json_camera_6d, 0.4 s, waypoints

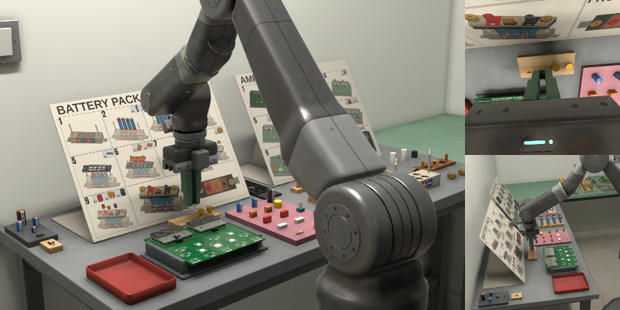R -87 94 1460, 1 96 27, 76 -18 62, 9. Base. Camera 529, -1 -96 -27
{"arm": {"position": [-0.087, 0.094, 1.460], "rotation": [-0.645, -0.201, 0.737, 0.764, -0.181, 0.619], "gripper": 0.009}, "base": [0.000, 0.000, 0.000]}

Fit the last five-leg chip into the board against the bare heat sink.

{"arm": {"position": [-0.058, 0.076, 1.386], "rotation": [-0.645, -0.200, 0.737, 0.764, -0.181, 0.619], "gripper": 0.000}, "base": [0.000, 0.000, 0.000]}
